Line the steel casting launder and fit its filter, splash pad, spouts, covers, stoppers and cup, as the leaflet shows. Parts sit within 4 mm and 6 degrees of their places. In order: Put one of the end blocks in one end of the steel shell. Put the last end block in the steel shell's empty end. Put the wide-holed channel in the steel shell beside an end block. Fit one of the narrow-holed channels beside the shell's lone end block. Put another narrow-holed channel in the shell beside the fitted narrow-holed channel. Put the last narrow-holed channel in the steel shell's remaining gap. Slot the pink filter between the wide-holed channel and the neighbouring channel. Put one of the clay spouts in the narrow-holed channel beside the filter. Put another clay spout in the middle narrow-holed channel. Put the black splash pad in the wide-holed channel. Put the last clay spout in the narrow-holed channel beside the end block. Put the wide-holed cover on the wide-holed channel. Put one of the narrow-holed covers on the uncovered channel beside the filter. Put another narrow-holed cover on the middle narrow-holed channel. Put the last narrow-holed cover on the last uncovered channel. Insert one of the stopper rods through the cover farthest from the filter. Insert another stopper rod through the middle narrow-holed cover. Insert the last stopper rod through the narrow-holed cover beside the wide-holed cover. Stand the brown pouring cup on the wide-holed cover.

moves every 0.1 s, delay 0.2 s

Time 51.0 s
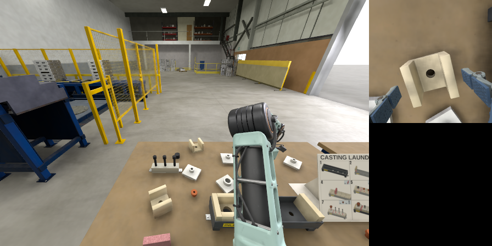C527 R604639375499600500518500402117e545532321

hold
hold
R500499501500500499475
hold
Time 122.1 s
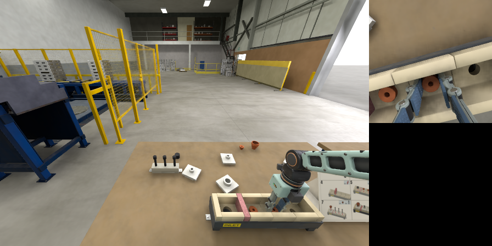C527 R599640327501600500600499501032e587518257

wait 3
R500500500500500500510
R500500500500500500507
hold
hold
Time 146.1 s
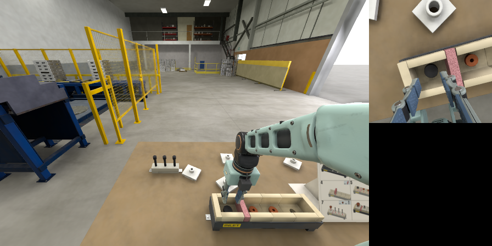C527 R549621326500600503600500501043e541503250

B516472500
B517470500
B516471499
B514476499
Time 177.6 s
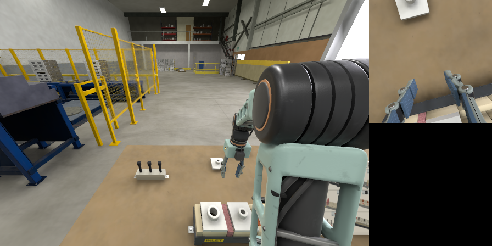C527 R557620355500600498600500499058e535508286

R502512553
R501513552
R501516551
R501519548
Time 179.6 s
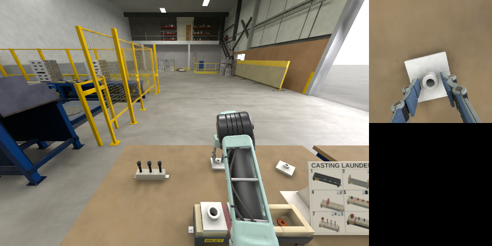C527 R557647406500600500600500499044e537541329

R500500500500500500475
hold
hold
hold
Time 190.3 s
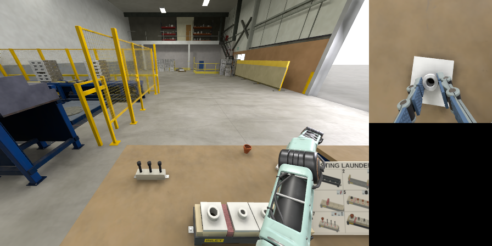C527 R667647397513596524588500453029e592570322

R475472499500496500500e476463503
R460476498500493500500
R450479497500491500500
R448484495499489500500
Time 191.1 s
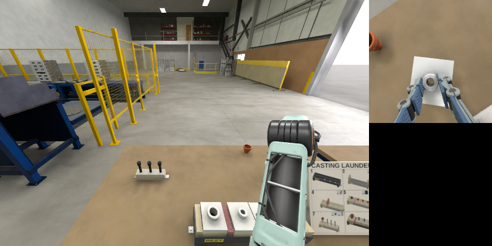C527 R642634395510596527595500468029e571540319

R466486463499488501500
R471486458499488501500
R476486454499489501500
R480486452499489501500
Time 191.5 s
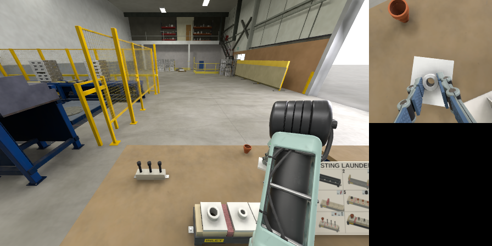C527 R621628382504596528599499487029e561523307

R484486450499488501500
R487487448499488501500
R489487448499489501500
R489487448499489500500
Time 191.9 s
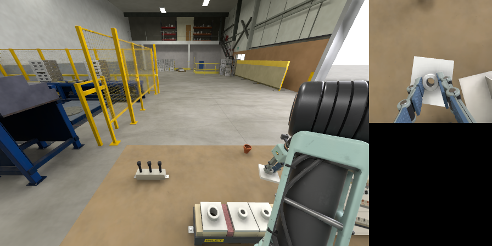C527 R613622365500596528600500502029e556512290

R489487448499488500500
R489489448499488501500
R490491449499489501500
R490495451499491501500
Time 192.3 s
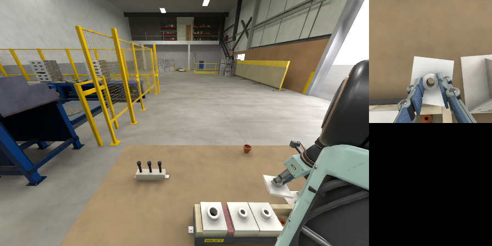C527 R607616340495596528598499522029e550505273

R492501459499494500500
R494506469499497500500
R497510482
R500511492
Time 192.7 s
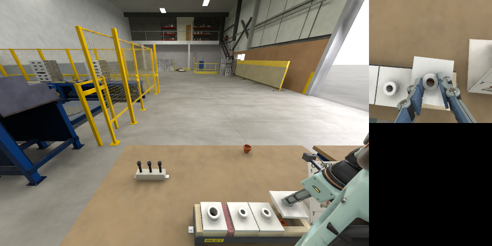C527 R602614319491596527594499535029e544503260

R501507498
R501502500499500500500
hold
hold
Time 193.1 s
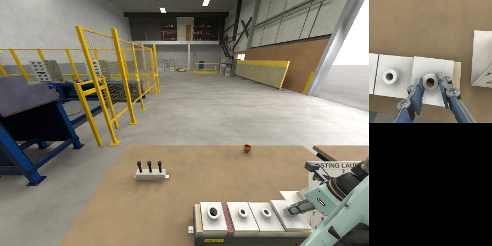C527 R601618314490596526593500536029e544503260

R500500500
R500501500500499500500
R499503500500498500500
R499504500500498499500
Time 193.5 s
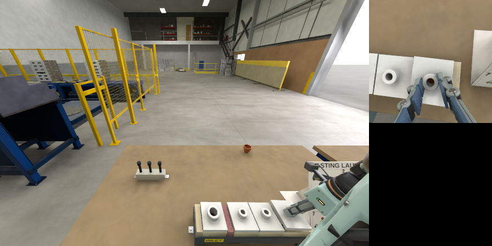C527 R601619314490596525593500536029e544503260

R500504500
R500503500
R500503500
R500504500
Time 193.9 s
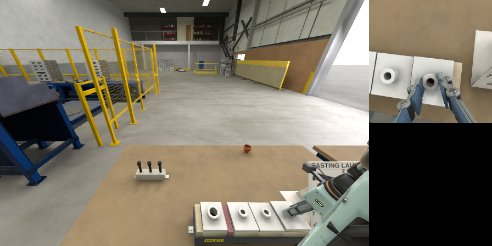C527 R601620314490596525592499538029e545503261

R500504500
R500504500
R500503500
hold
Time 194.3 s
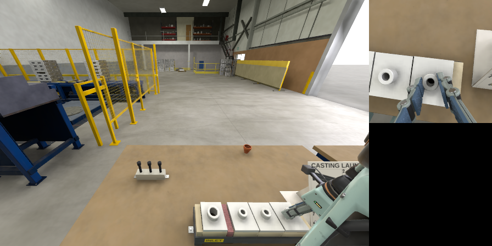C527 R601622314490596525592500538029e545503262

hold
R500500500500500500500
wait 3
R500500500500500500515
hold
hold
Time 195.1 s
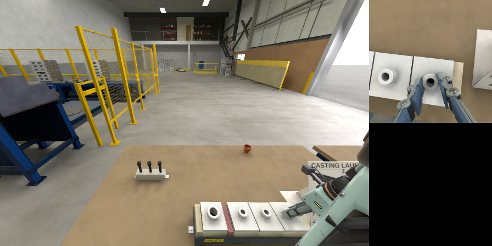C527 R601622314490596525592500538029e546503262

hold
hold
hold
R500489500
R499478502
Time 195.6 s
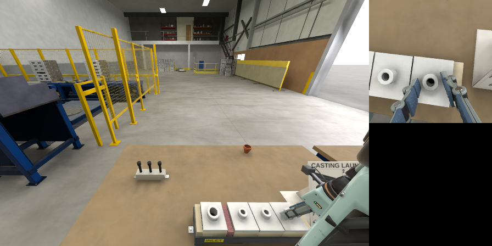C527 R601622314490596525592500538044e546503262

R495469513
R491466526499499500500
R485474537498500500500
R480485545498500500500
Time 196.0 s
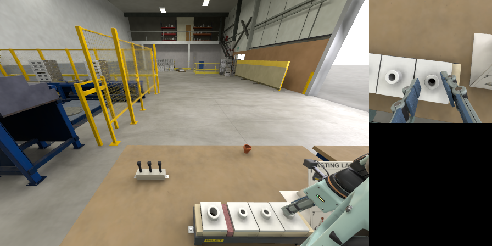C527 R600614317490596525592499538044e542503258

R476494547498500499500
R473498546498500499500
R469500544498500499500
R467500542498500499500
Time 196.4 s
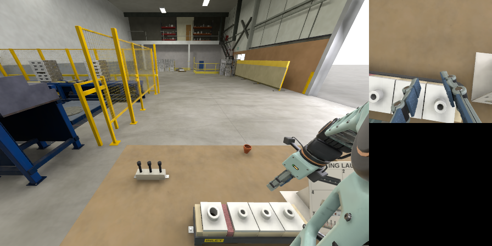C527 R592606334491597522592500538044e542503261

R465500540498500499500
R462500538
R460500536499500500500
R458500534498499500500
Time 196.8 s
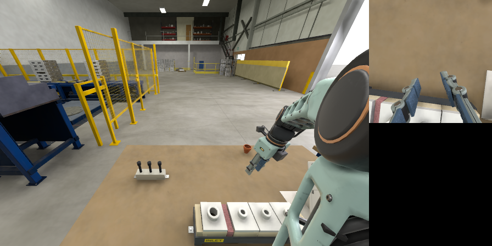C527 R578606353493598518592500538044e543504269

R457500531498499499500
R455500528498500499500
R453500525498500499500
R452500524498500500500
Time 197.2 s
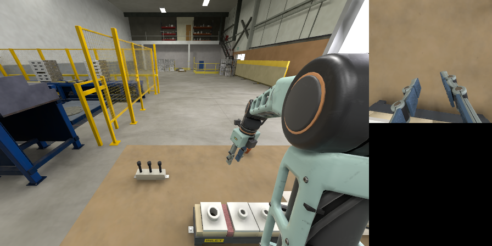C527 R560606367494599514592500539044e541506278

R451500522498500500500
R451500519498500499500
R449500516498500499500
R449500514498500500500
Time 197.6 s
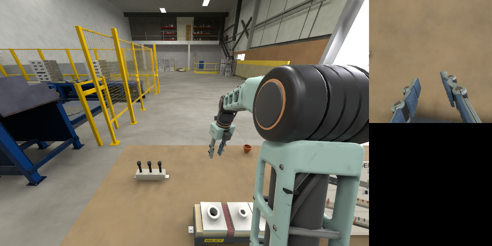C527 R542606376495599511592500538044e538508287

R448500512498500500500
R448500509498500499500
R446500506498500499500
R446500504498500500500
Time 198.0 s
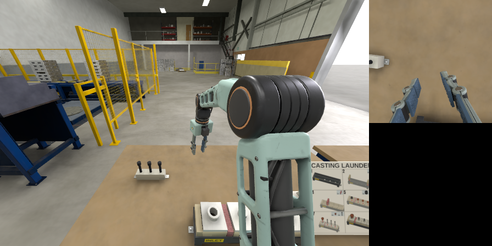C527 R519606383497600507592500538044e532512295

R447501502498500500500
R447503499498500499500
R447506497498499499500
R447509495498499500500
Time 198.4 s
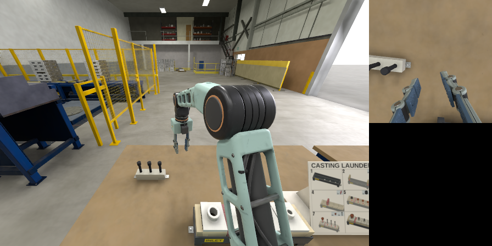C527 R493606385499600503593500538044e523517302

R453515494499500500500
R460520493
R475521495
R488518498500500501500
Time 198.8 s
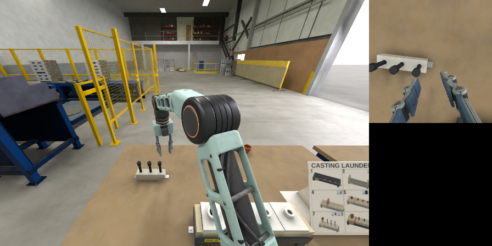C527 R471610383500600500592500538044e513523307

R497510500
R499503500
hold
hold
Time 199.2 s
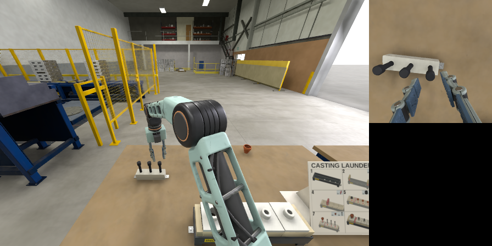C527 R464618381500600500592500538044e509526309

R500506500
R500513500
R500518499
R500518500500500500490
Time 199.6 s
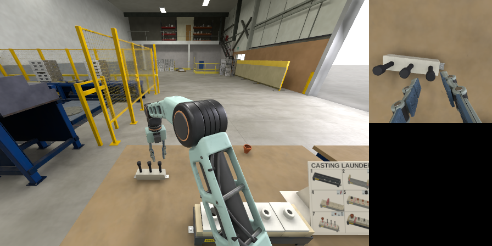C527 R464618381500600500592500538044e509525309

R500515500
R500511500
R500506500
hold
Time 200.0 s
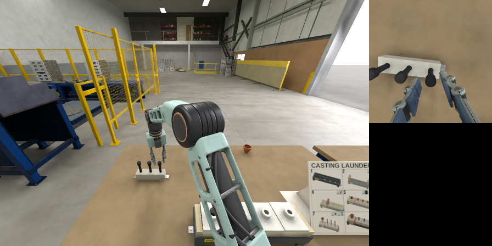C527 R464626381500600500592500538036e509527310

hold
R500500500500500500478
hold
hold
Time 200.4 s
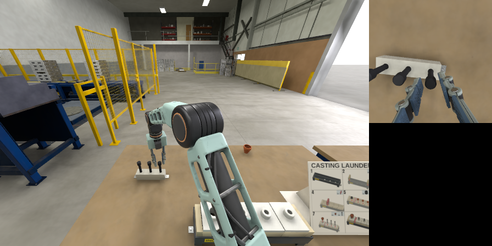C527 R464627381500600500592500538034e508527311

hold
hold
hold
R500488500
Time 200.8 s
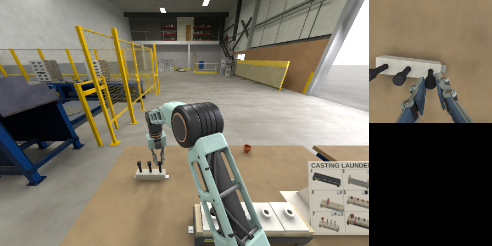C527 R464627381500600500592500538020e508527311

R501475500
R506461501
R513457502
R527460505
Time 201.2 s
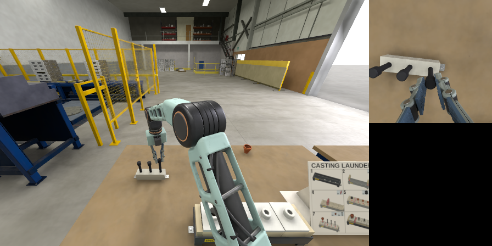C527 R464622381500600500592500538020e509526309

R540471506
R549480506
R552485505
R553488502
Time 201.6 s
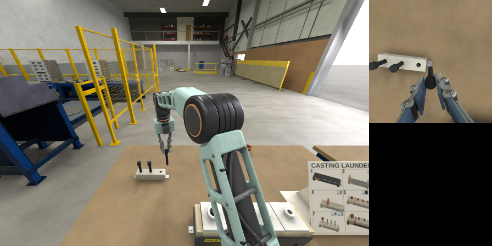C527 R475606383500600500592500538020e515521306

R552490500
R552492498
R553492496
R554493493
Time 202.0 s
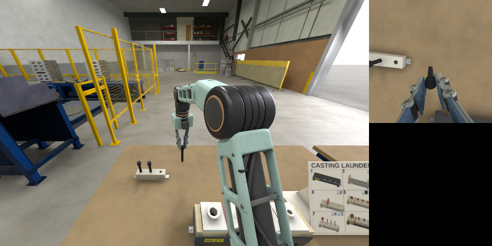C527 R500600385499600500592500538020e525516301

R553492491
R552492489
R551492486
R549492484
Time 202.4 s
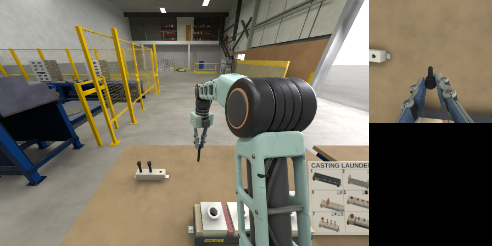C527 R523597382499600500592500538020e532512296

R550492481
R548492478
R547492476
R546491474
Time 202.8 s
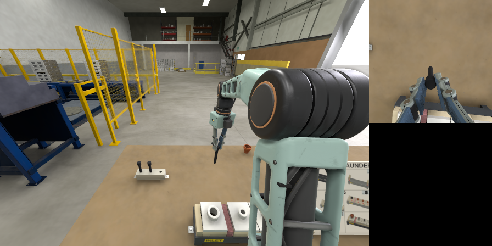C527 R543594376499600500592500539020e538509288

R545491472
R543491469
R541492467
R539491465
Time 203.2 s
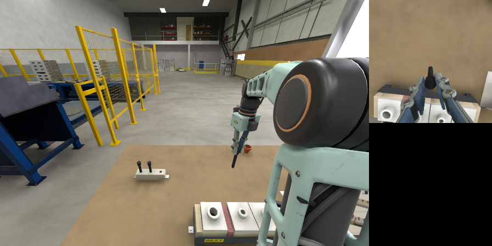C527 R565590363499600501592500539020e541506280

R537490463
R534491461
R533491459
R530491457
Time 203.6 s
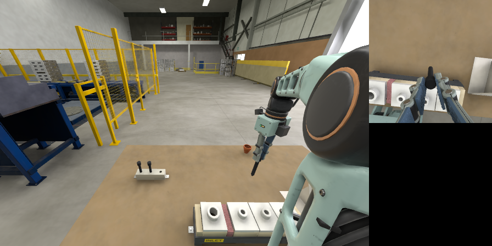C527 R580586350499600501592500538020e542504271

R528493455
R525497453
R520504455
R514512466
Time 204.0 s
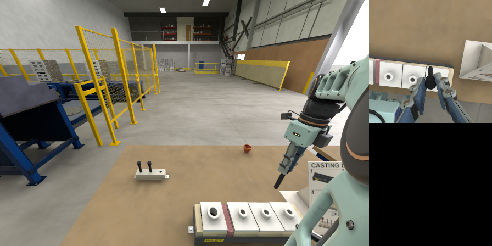C527 R595582329500600501592500538020e541503261

R508518478
R504518489
R501514496
R500508499
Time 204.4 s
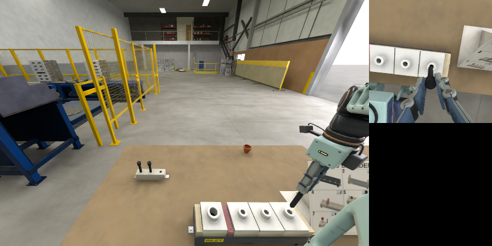C527 R600588316500600500592500538020e539503255

R500502500
hold
hold
hold
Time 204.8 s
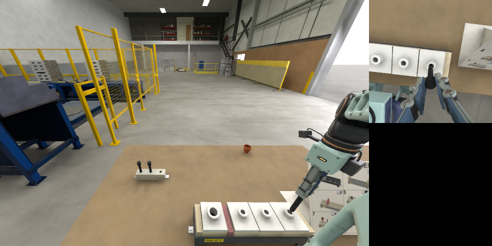C527 R601591315500600500592500538020e539503255

R500502501
R501504501
R501504501
R500504501
R500504500
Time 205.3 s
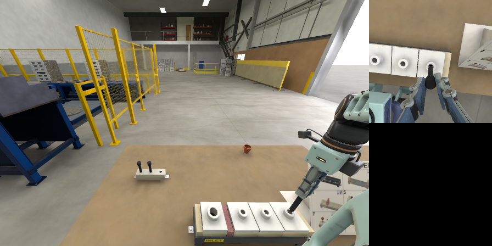C527 R601592315500600500592500538020e539503255

R500505500
R500506500
R500506500
R500505500
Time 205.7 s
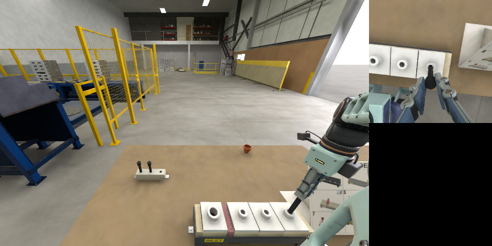C527 R601593316500600500592500538020e540503256

R500505500
hold
R500501500
hold
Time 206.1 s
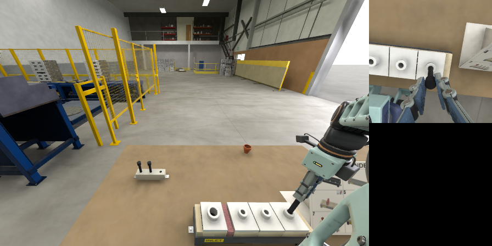C527 R601596316500600500592500538020e540503257

hold
R500508500
R500517500
R500523500
R500524500
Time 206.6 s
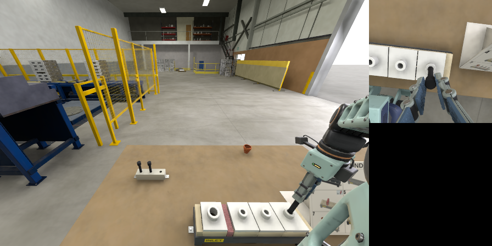C527 R601599316500600500592500539020e540503257

R500524500
R500522500
R500516500
R500511500
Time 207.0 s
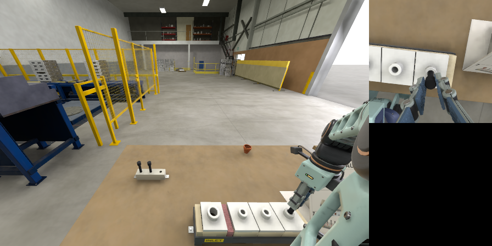C527 R601609315500600500592500538020e542503260

R500508500
R500507500
R500504500
hold
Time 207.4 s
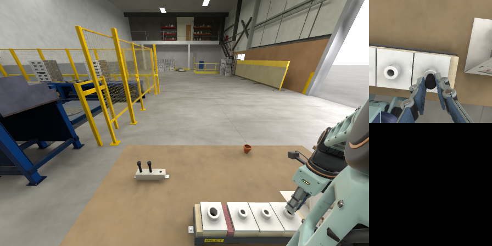C527 R601614315500600500592500539020e543503263

hold
R500501500500500500513
hold
hold
hold
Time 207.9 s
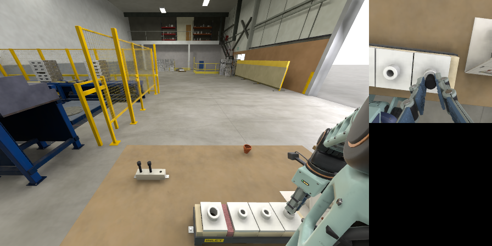C527 R601615315500600500592500539020e544503263

hold
hold
R500488501
R500475503500500500510
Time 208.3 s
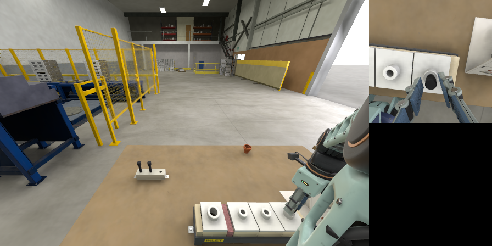C527 R601615315500600500592500538033e544503263

R496466513
R491466526
R484475539
R479487547
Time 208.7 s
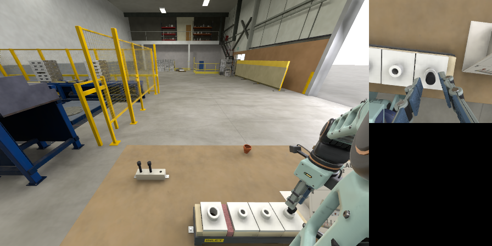C527 R600606318500600500592500539040e542503261

R475497549
R472501548500500500500
R469502545
R466503543
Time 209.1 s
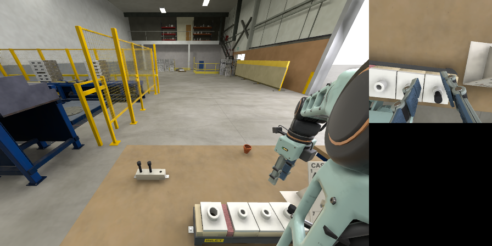C527 R593598334500600500592500538044e543504268

R463503542
R462503539
R459502537
R457502534
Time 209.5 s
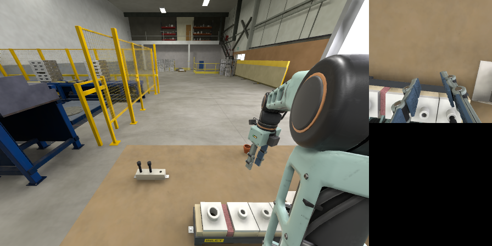C527 R577600355500600499592500538044e543506278

R455502531
R454503529
R452503527
R451502525
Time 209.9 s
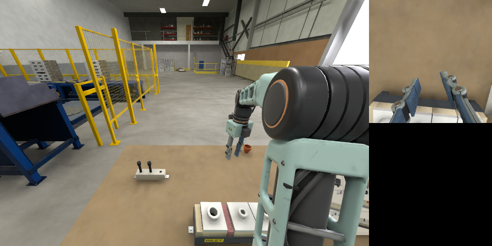C527 R558601370500600499592500538044e541509287

R450502522
R449502519
R447502516
R447502514
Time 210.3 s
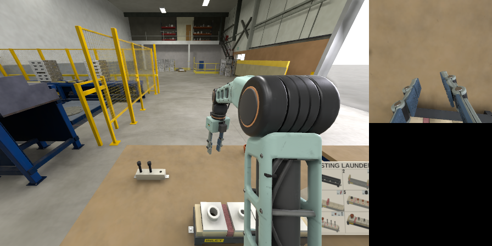C527 R537602381501600499592500538044e536512295

R446503512
R445503509
R445502507
R445501504
